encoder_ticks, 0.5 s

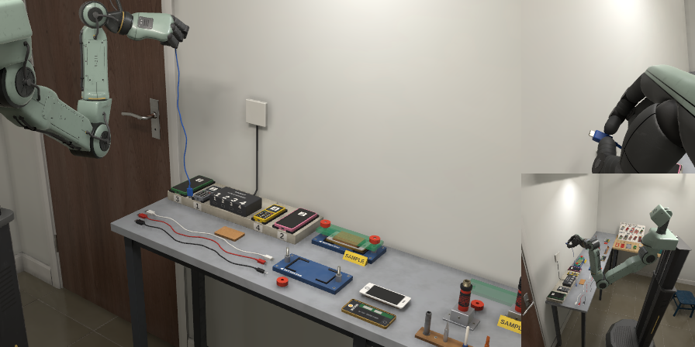R joints -7 47 125 -52 -105 64, 682 -95 1362, 81 -12 -57, 0 -98 20, 0, tips 23 41 129, 25 67 131, 8 54 76, -14 52 67. Torso joints 653. Base. Camera -976 -1083 1728, 85 37 -38, 40 -92 0
1969,2584,3474,1460,856,2775,0,23,41,129,25,67,131,8,54,76,-14,52,67,653,0,0,2048

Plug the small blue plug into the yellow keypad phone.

1969,2584,3474,1460,856,2775,0,23,47,126,26,62,128,8,54,75,-14,52,67,653,0,0,2048
